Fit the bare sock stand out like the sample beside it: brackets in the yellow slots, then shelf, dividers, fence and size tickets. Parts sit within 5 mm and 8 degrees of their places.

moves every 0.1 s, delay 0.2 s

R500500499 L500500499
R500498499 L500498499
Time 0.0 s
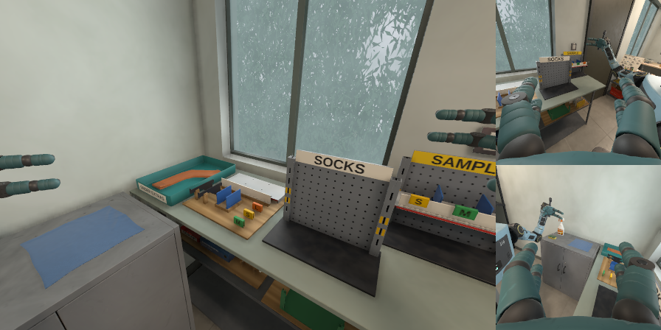C522 R570521314403507523521482596112t519434631i519566631m481566631r481434631e617577253 L428531300595507531531490406112t519566631i519434631m481434631r481566631e382599257 E506522

R500492499e500493501 L500492499e500493500
R500484498e500485500 L500485498e500485500
R500476498e500477501 L500477498e500477500
R500470498e499473502 L500471498e498471501
R500469498e499472503 L500469499e497470501
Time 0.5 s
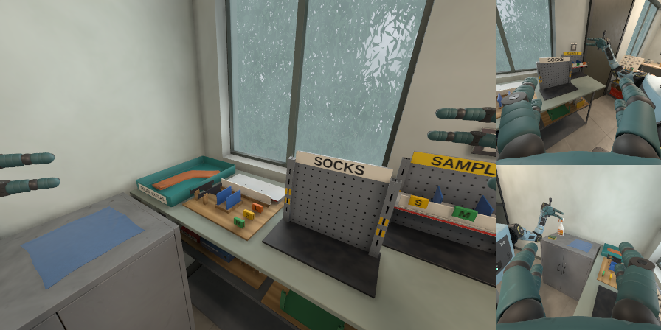C522 R570521314403507523521482596112t519434631i519566631m481566631r481434631e617575253 L428530300595507531531490406112t519566631i519434631m481434631r481566631e382597257 E506522

R500473499e499475502 L500472499e499473501
R500474499e499475501 L500474499e500474500
R500474499e500474500 L500474499e501475500
R500473498e500473500 L500473498e500473500
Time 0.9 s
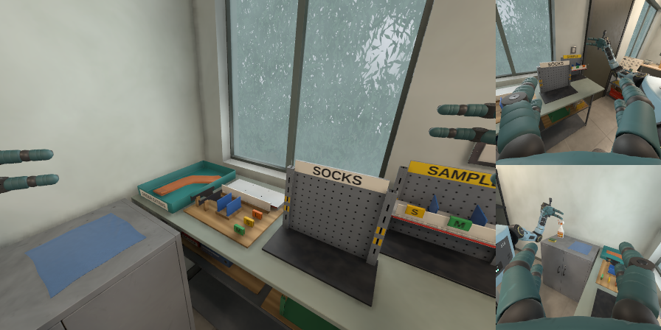C522 R570520314403507523521482596112t519434631i519566631m481566631r481434631e617575254 L428529300595507531531490406112t519566631i519434631m481434631r481566631e381596257 E506522

R500474498e500474500 L500473498e500474500
R500473498e500474501 L500473498e500474500
R500474499e500475500 L500474499e500475500
R500475499e500475500 L500475499e500475500
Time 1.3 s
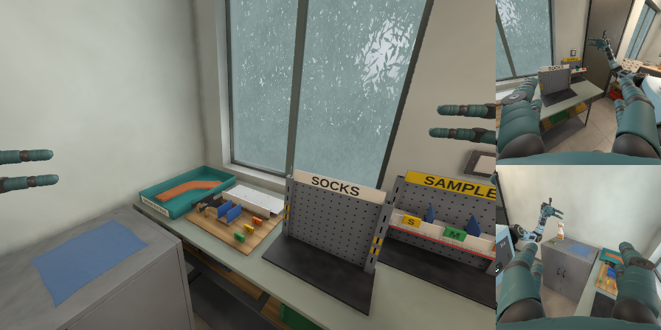C522 R570520314403507523521482596112t519434631i519566631m481566631r481434631e617575254 L428529300595507531531490406112t519566631i519434631m481434631r481566631e381596257 E506522

R500476499e500476500 L500476499e500476500
R500479498e500478499 L500479498e502479499
R500485498e501483497 L500485498e503485499
hold
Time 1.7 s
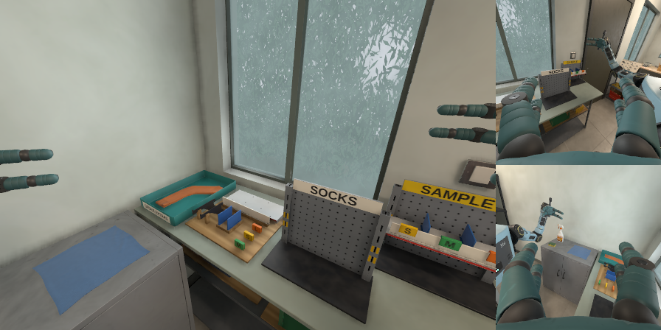C522 R570520314403507523521482596112t519434631i519566631m481566631r481434631e617575254 L428529300595507531531490406112t519566631i519434631m481434631r481566631e381596257 E506522

hold
hold
E500501
E503514
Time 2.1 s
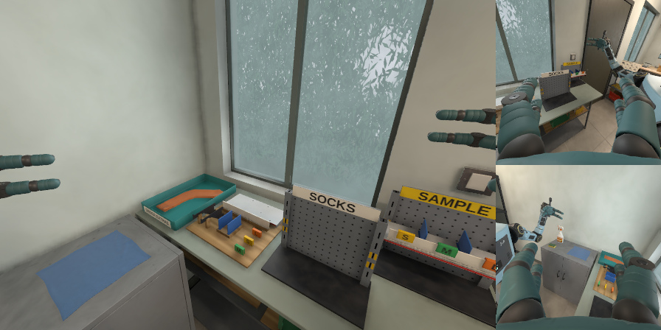C522 R570521314403507523521482596112t519434631i519566631m481566631r481434631e617577253 L428531300595507531531490406112t519566631i519434631m481434631r481566631e382599257 E506522

E510541
E516569
E520582
E517572
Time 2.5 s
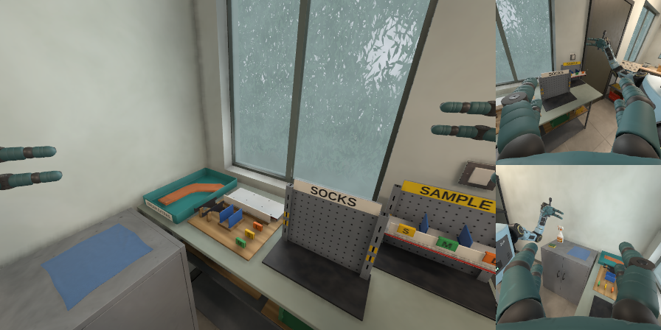C527 R572519312403507525523482596112t519434631i519566631m481566631r481434631e618574251 L430528301595507529529490405112t519566631i519434631m481434631r481566631e383596259 E507527

R499499499
hold
hold
hold
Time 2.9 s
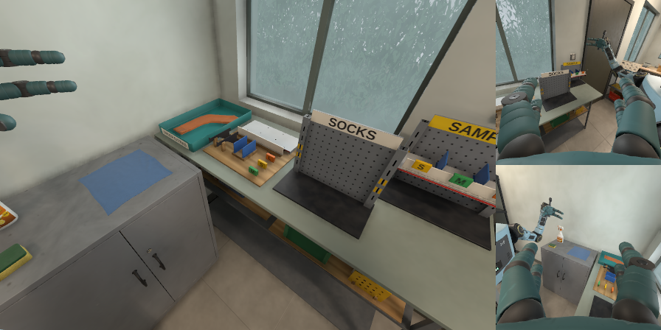C543 R577513309405507531529482594112t519434631i519566631m481566631r481434631e619568244 L435522307597507523523490403112t519566631i519434631m481434631r481566631e385590268 E511543

hold
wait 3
L501498500498501497500
L503494503492502492500
L506490508485505484500
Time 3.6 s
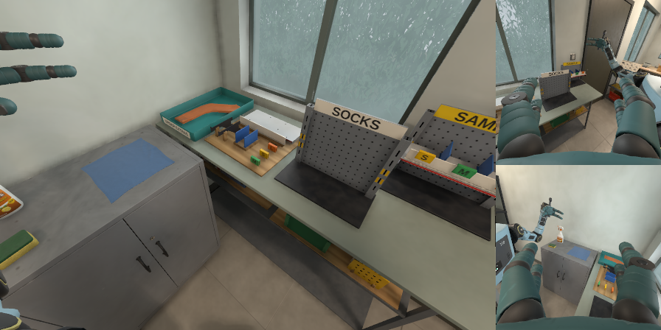C544 R577512309405507531529482594112t519434631i519566631m481566631r481434631e619568244 L435522307597507522523490403112t519566631i519434631m481434631r481566631e385589269 E511544

L507485514476508476500
L507482522467511467500
L504480531458514460500
L500481543448518454500
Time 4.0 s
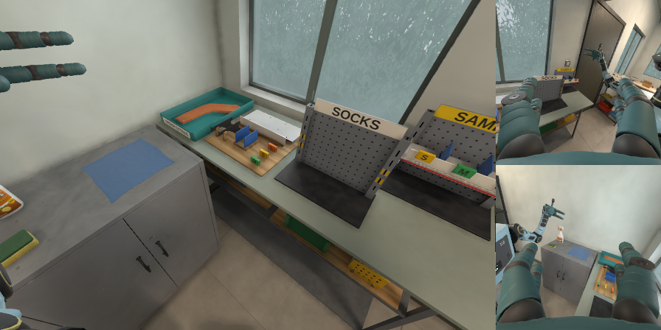C544 R577512309405507531530482594112t519434631i519566631m481566631r481434631e619568244 L437518311598491516512467406112t519566631i519434631m481434631r481566631e387592270 E511544

L494487557439523448500
L490499574430528442500
L488520591423533437500
L491549606417536432500
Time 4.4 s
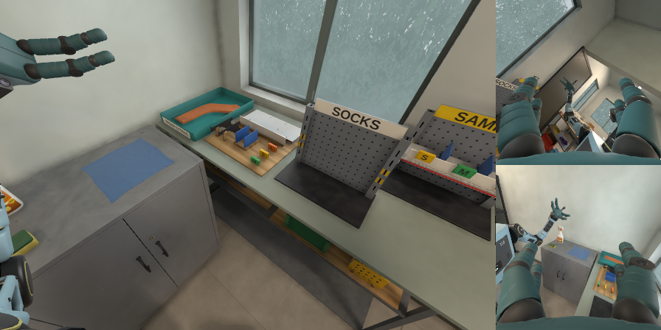C544 R577512309405507531530482594112t519434631i519566631m481566631r481434631e619568244 L437511327584447515462425446112t519566631i519434631m481434631r481566631e394600270 E511544

L502585614413538428500
L519624611409538424500
L543658596406535422500
L564678570405531420500e537522490
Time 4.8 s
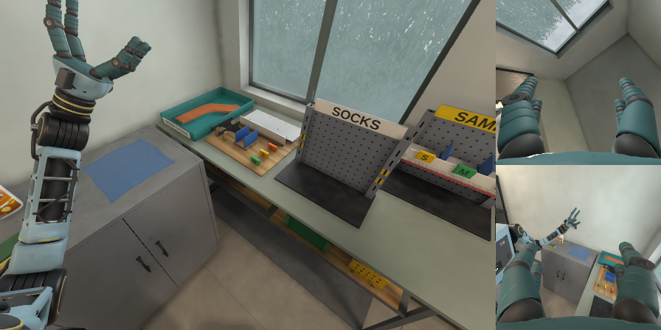C544 R577512309405507531530482594112t519434631i519566631m481566631r481434631e619568244 L434528364542427554410477537112t519566631i519434631m481434631r481566631e405610269 E511544

L574670540410524420500e533515497
L567637517419514422500e525506507
L552595504430504427500e516498517
L538561500440497433500e510492524
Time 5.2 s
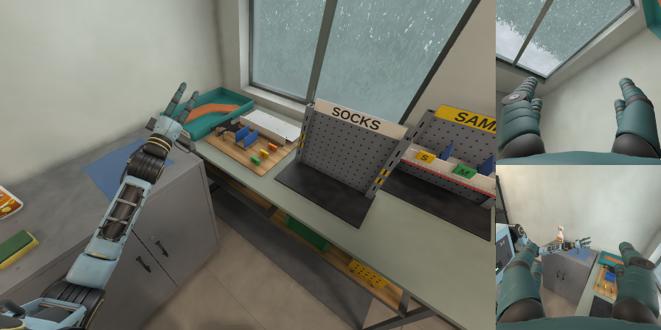C544 R577513308405507531530482594112t519434631i519566631m481566631r481434631e619568244 L453587389524486596465591522112t519566631i519434631m481434631r481566631e417617267 E511544

L529539496447491440500e506489527
L524527493452488447500e505488526
L522520489455486454500e505488524
R499499498 L521515486459485462500e505488522
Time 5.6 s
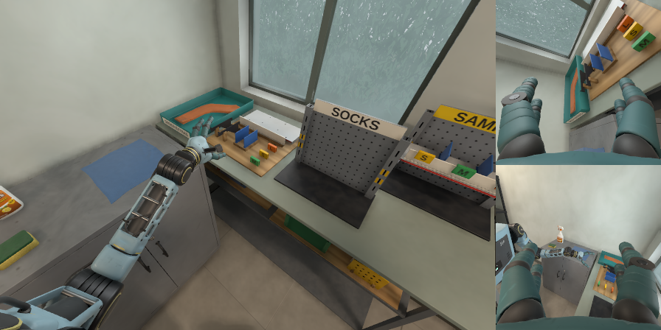C544 R577513308405507531530482594112t519434631i519566631m481566631r481434631e619568244 L467610389530534589542579456112t519566631i519434631m481434631r481566631e420614274 E511544

L518511485464486469500e505489519
L515508485469488476500e504491516
L511506487475490482500e503492513
L508504489481492487500e503494510
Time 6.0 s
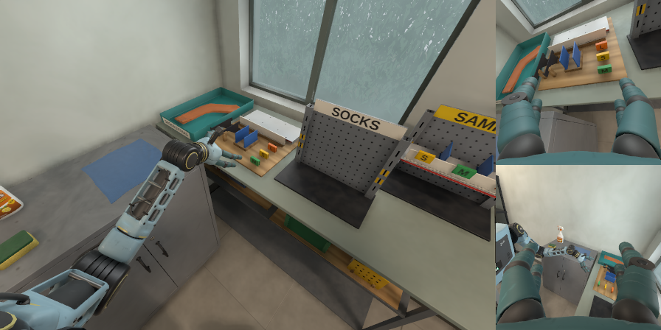C544 R577513308405507531530482594112t519434631i519566631m481566631r481434631e619568244 L475617385537558573577525441112t519566631i519434631m481434631r481566631e422611281 E511544

L504502492488495492500e502496507
L502500495494497496500e501498504
hold
hold
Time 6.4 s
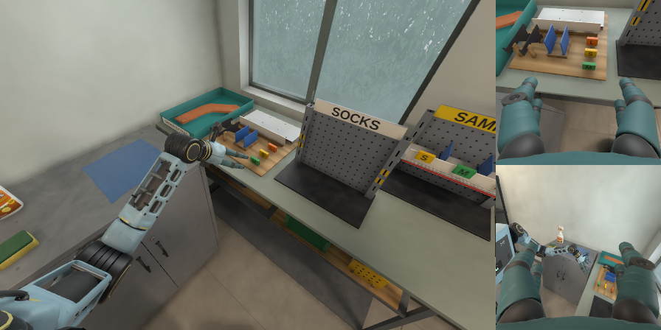C544 R577512308405507531530482594112t519434631i519566631m481566631r481434631e619568244 L478618381540567563584501446112t519566631i519434631m481434631r481566631e422609283 E511544

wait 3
L498499499
hold
L498499498
hold
hold
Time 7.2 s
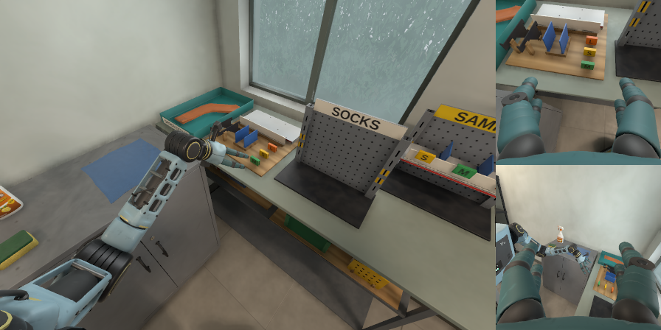C544 R577512308405507531530482594112t519434631i519566631m481566631r481434631e619568244 L478618381540567563584500446112t519566631i519434631m481434631r481566631e422609283 E511544

hold
B501501499
B507504497
B517508493
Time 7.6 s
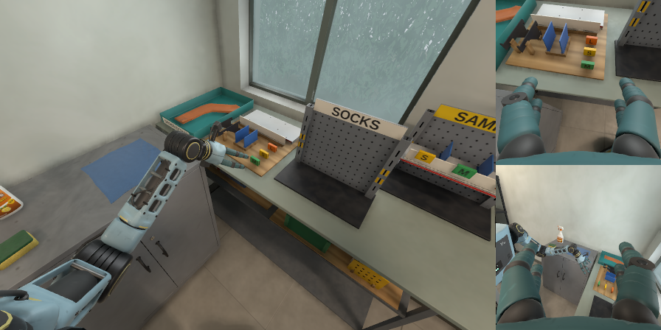C544 R577512308405507531530482594112t519434631i519566631m481566631r481434631e619568244 L478618381540567563584500446112t519566631i519434631m481434631r481566631e422609283 E511544

L498501502 B527513489
B536517485
B544521483
B550524480
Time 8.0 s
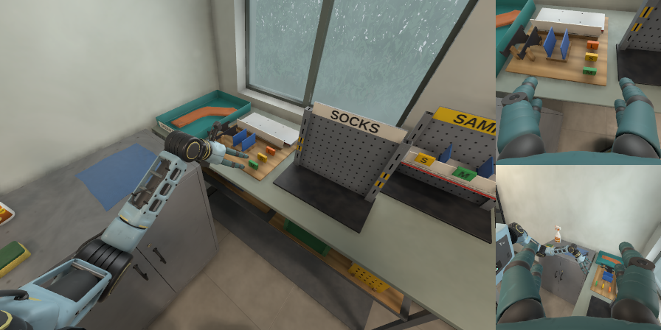C544 R577512309405507531530482594112t519434631i519566631m481566631r481434631e618568246 L477618382540567563585500447112t519566631i519434631m481434631r481566631e422609285 E511544

B553526479
B554526478
B554525478
B551524478
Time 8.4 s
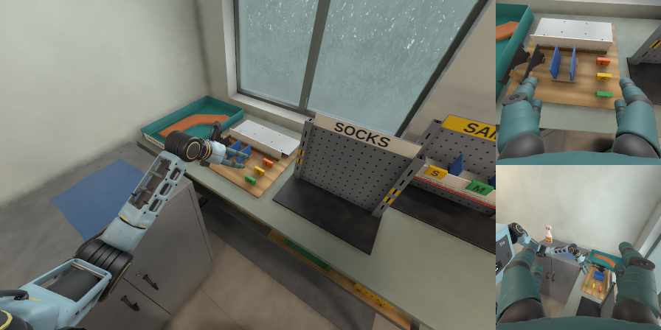C544 R578512308405507531530482594112t519434631i519566631m481566631r481434631e619568244 L478618381540567563584500446112t519566631i519434631m481434631r481566631e422609283 E511544

B547523480
B541520483
B533516487
B524511491
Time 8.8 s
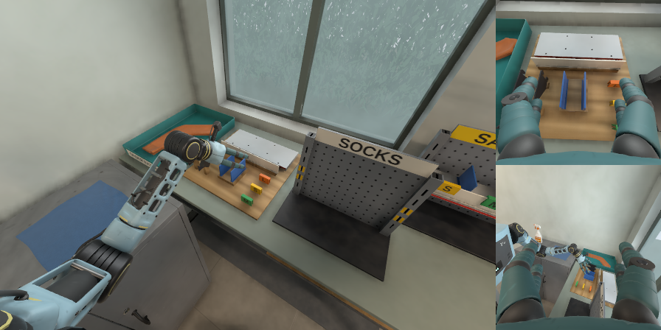C544 R577512308405507531530482594112t519434631i519566631m481566631r481434631e619567243 L478618380540567563584500446112t519566631i519434631m481434631r481566631e422609282 E511544

B514507494
hold
hold
hold
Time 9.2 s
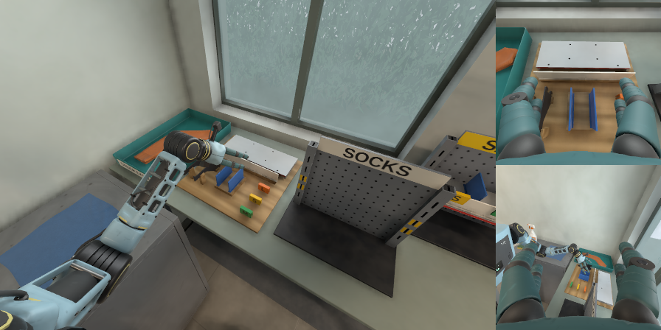C544 R577512307405507531529482594112t519434631i519566631m481566631r481434631e619567242 L478618380540567563584500446112t519566631i519434631m481434631r481566631e422609281 E511544

hold
hold
hold
hold
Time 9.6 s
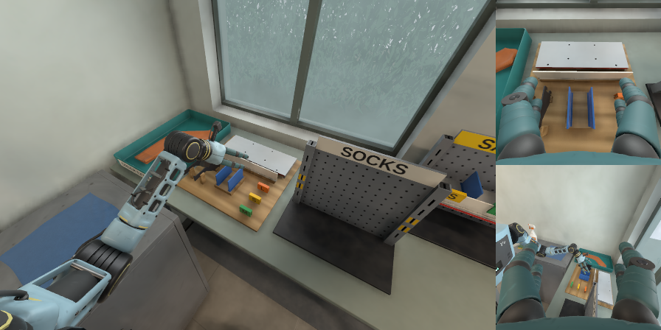C544 R578512308405507531530482594112t519434631i519566631m481566631r481434631e619568244 L478618381540567563584500447112t519566631i519434631m481434631r481566631e422609283 E511544

hold
hold
hold
hold
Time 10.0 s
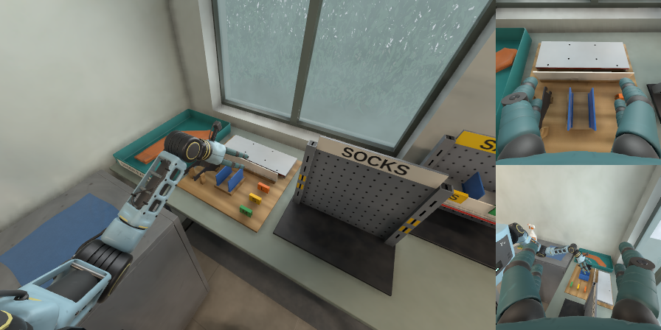C544 R577512308405507531530482594112t519434631i519566631m481566631r481434631e619568244 L478618381540567563584500446112t519566631i519434631m481434631r481566631e422609283 E511544

hold
R501507492499503500500 L491502502t500490500i500510500m500509500r500490500
R504515483498506499500 L482504505t500488500i500512500m500512500r500488500
R507525473496510499500 L469508510t500489500i500511500m500511500r500489500
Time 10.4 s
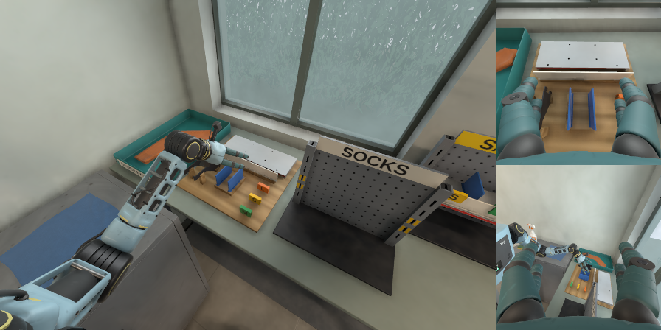C544 R578513308405507532530482594112t519434631i519566631m481566631r481434631e619568242 L477618381540567563584500446111t519563631i519436631m481436631r481564631e422609283 E511544

R507531467494512498500e504522448 L460511514t500489500i500511500m500511500r500489500
R507536464493513497500e495536458 L457517517t500489500i500511500m500511500r500489500
R508539463492514497500e487545469 L460522518t500489500i500511500m500511500r500489500
R510540463492515497500 L472524515t500489500i500511500m500511500r500489500
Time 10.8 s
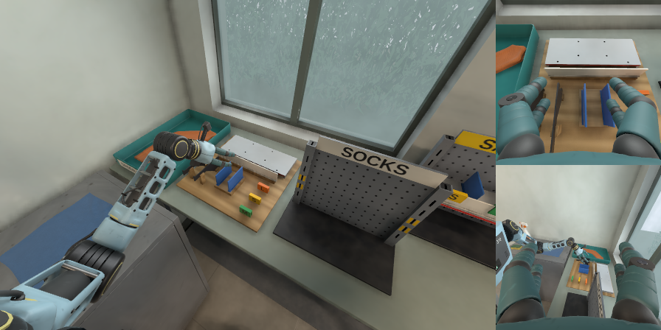C544 R581523299411510544543487589112t519434631i519566631m481566631r481434631e621576226 L465622386540567563584500446080t519548631i519451632m481451632r481549632e417608283 E511544

R511540463492515497500 L485521511t500489500i500511500m500511500r500489500
R512540462492515497500 L495513505t500489500i500511500m500511500r500489500
R512540462492515498500 Lt500488500i500511500m500511500r500489500
R511540462492515498500 Lt500488500i500512500m500512500r500488500
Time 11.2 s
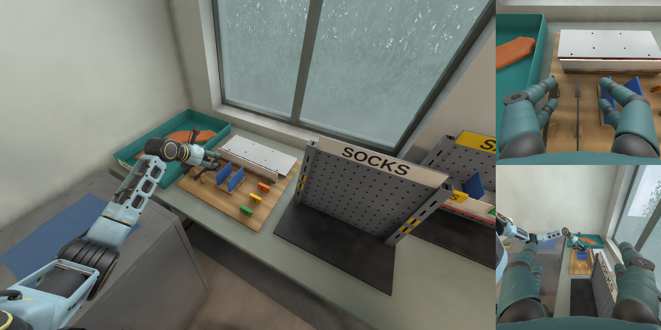C544 R585537286421517559559493581112t519434631i519566631m481566631r481434631e613593218 L459629390540567562584500446054t519534631i519464632m481463632r481536632e417607283 E511544

R511539463492514498500 Lt500487499i500512499m500512499r500488499
R510540463492514497500e468528476 Lt500494499i500513499m500513499r500487499
R511540463491514498500e467521464 Lt500494500i500506500m500506500r500494500
R511540463491515498500e463514450 Li500505500m500505500r500495500
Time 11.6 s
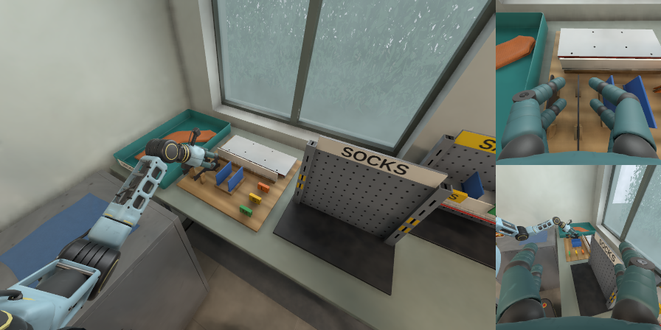C544 R590551274433524571572499569112t519434631i519566631m481566631r481434631e602606211 L459630390540567563584500446026t519520631i519477631m481477631r481523631e417607283 E511544

R511539463492515498500e458506440 Lt500499500i500502500m500502500r500499500
R510539463492515497500e453499437 L499499498t500495498i500509497m500509497r500491497
R510540463492514497500e448494441 Lt500499500i500503500m500503500r500497500
R510539463492514498500e445491448 Lt500496499i500505499m500505499r500495499
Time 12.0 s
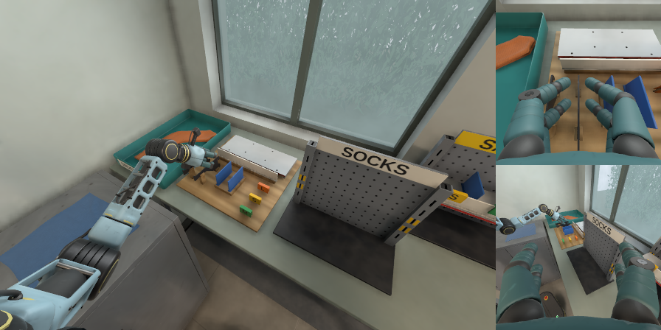C544 R594565262448532579584502554112t519434631i519566631m481566631r481434631e587609192 L459630390540567563584500446017t519516631i519483631m481483631r481517631e417607283 E511544

R510539463492515498500e444491460 Lt500494498i500508497m500508497r500492497
R510538464492515498500e447495474 Lt500502501i500498501m500499501r500501501
R510537465492514498500e450494481
R509531471493512498500e458490484 Lm500495502r500505502
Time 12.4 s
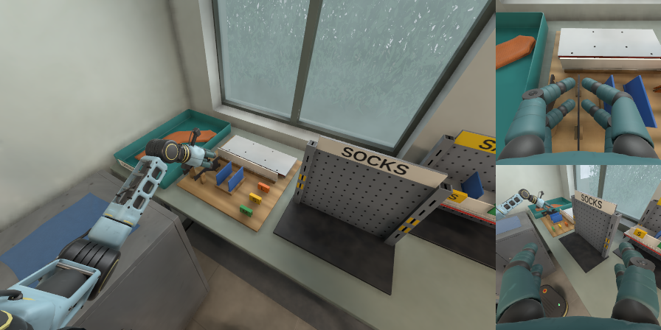C544 R598579250464541584593504538112t519434631i519566631m481566631r481434631e568607177 L459630391540567563584500446006t519512630i519489629m481489629r481511629e417607284 E511544

R507524478494509499500e468490486
R503514486e482494493
hold
hold
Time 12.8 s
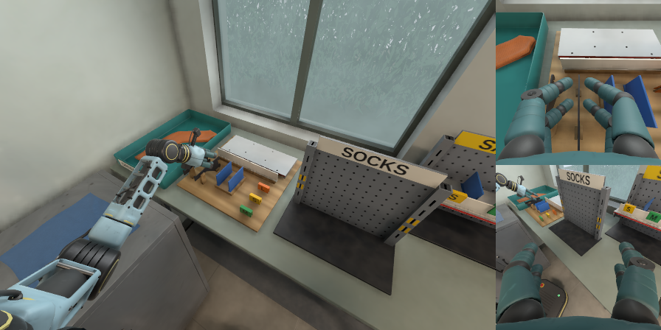C544 R601588242475547585596505526112t519434631i519566631m481566631r481434631e556605173 L459630391540567563584500446016t519516631i519484631m481485631r481516631e417607284 E511544

hold
hold
hold
hold
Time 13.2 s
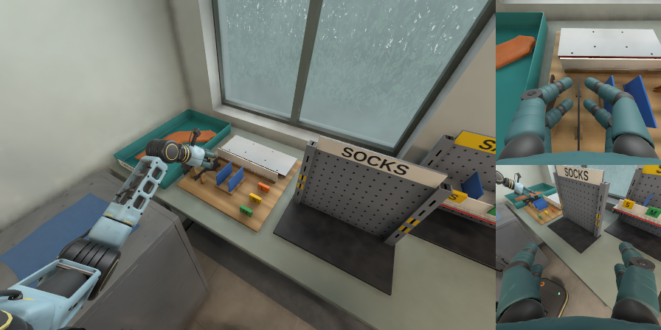C544 R601589241475547584596505526112t519434631i519566631m481566631r481434631e555605173 L459630391540567563584500446016t519516631i519484631m481484631r481516631e417607284 E511544

R500499499
R500499498500501499500 L500499499
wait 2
L500499499
hold
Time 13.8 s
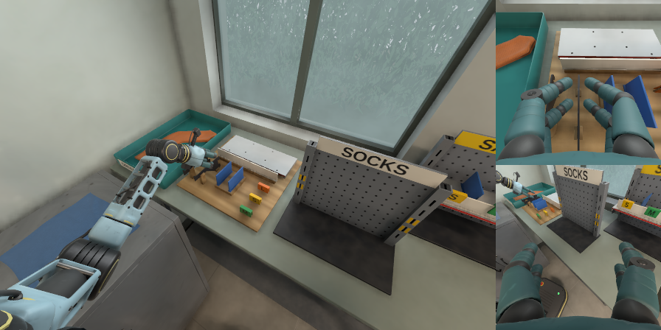C544 R601589241476548585597505525112t519434631i519566631m481566631r481434631e555605173 L459630391540567563584500446016t519516631i519484631m481484631r481516631e417607284 E511544

hold
L502506502500501499500
L504514506499503498500
L505522506
L503525505499502498500
L502524502499501499500
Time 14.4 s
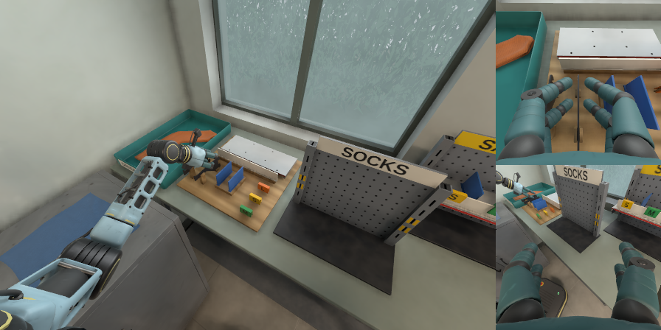C544 R601589241476548585597505525112t519434631i519566631m481566631r481434631e555605173 L460633392542567561583498445016t519516631i519484631m481484631r481516631e419607285 E511544

L500520500
L500513499
hold
hold
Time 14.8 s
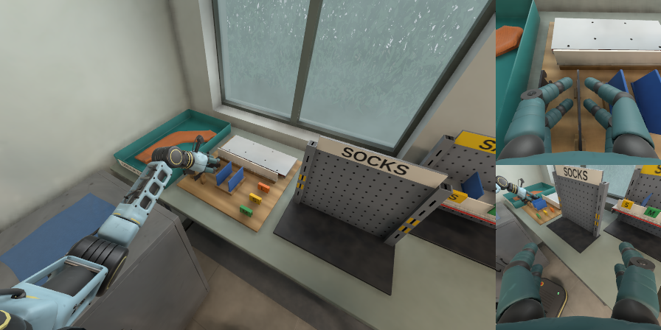C544 R601589241476548585597505525112t519434631i519566631m481566631r481434631e555605173 L460641393544567560583497444016t519516631i519484631m481484631r481516631e421607285 E511544

hold
hold
Lt500494500i500505500m500505500r500495500
hold
Lt500494500i500505500m500505500r500495500
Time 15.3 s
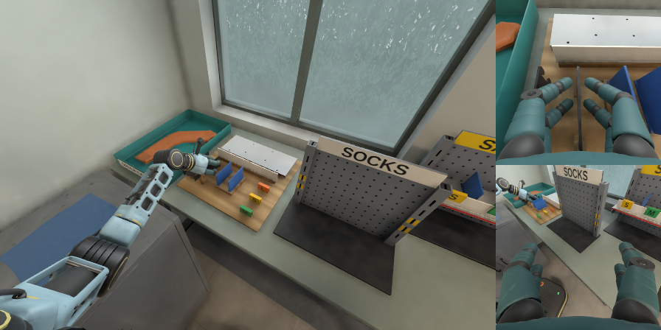C544 R601589241476548585597505525112t519434631i519566631m481566631r481434631e555605173 L460642393544567560583497444014t519515631i519485631m481485631r481515631e421607285 E511544

Lt500494500i500505500m500505500r500495500
Lt500494500i500505500m500505500r500495500
Li500505500m500505500r500495500
L500496499t500498499i500502499m500501500r500499500
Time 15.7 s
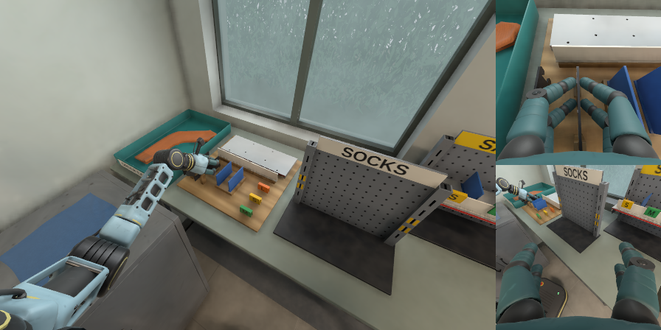C544 R601589241476548585597505525112t519434631i519566631m481566631r481434631e555605173 L460642393544567560583497444001t519507632i519490631m481491631r481509631e421607285 E511544

L500490499t500490495i500514493m500513494r500487494
L500482499t500482490i500526484m500525485r500476485
L499475499t500477486i500533477m500532477r500468478
L499473499t500478486m500531478r500470479
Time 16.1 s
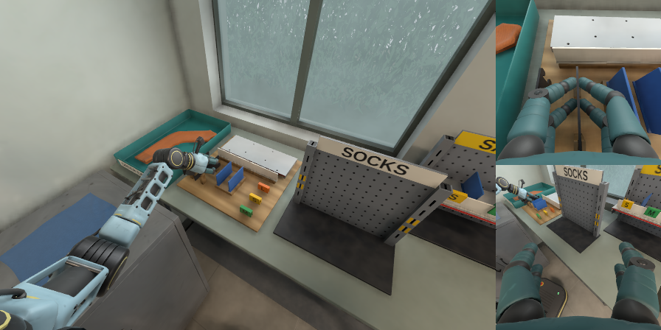C544 R601589241476548585597505525112t519434631i519566631m481566631r481434631e555605172 L461639393543567560583497444000t519505631i519492631m481493631r481507631e421607285 E511544

L499476499i500532478
L500483499t500479487
hold
hold
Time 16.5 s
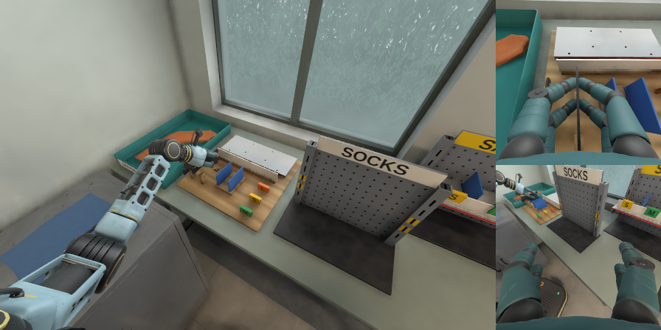C544 R601589241476548585597505525112t519434631i519566631m481566631r481434631e555605173 L460631393543567560583497444000t519505630i519492631m481494630r481506630e419606286 E511544

hold
hold
L504492492
L510485484
L519474472
